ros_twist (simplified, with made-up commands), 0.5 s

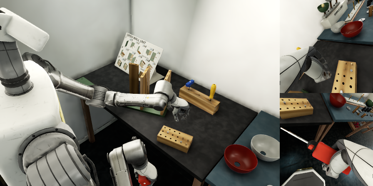R 372 -86 827, -30 25 -92, 76 -52 -39, 0, tips 17 40 129, 24 57 132, 6 49 130, -11 56 129. L 707 69 909, -1 0 -100, -97 26 1, 5, tips 16 -35 134, 17 -66 136, 7 -47 80, -10 -43 71. Base. Camera 96 -550 1736, 40 68 -61, 87 -50 0

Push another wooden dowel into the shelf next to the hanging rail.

right_twist: {linear: {x: 0.000, y: -0.001, z: 0.000}, angular: {x: 0.00, y: 0.00, z: 0.00}}
right_gripper: {position: 0.000}
right_thumb: {thumb_x: 0.000, thumb_y: 0.000, thumb_z: 0.000}
right_index: {index_x: 0.000, index_y: 0.000, index_z: 0.000}
right_middle: {middle_x: 0.000, middle_y: 0.000, middle_z: 0.000}
right_ring: {ring_x: 0.000, ring_y: 0.000, ring_z: 0.000}
left_twist: {linear: {x: -0.002, y: -0.082, z: -0.099}, angular: {x: 0.00, y: 0.00, z: 0.02}}
left_gripper: {position: 0.005}
left_thumb: {thumb_x: 0.000, thumb_y: 0.000, thumb_z: 0.000}
left_index: {index_x: 0.000, index_y: 0.000, index_z: 0.000}
left_middle: {middle_x: 0.000, middle_y: 0.000, middle_z: 0.000}
left_ring: {ring_x: 0.000, ring_y: 0.000, ring_z: 0.000}
cmd_vel: {linear: {x: 0.000, y: 0.000}, angular: {z: 0.000}}
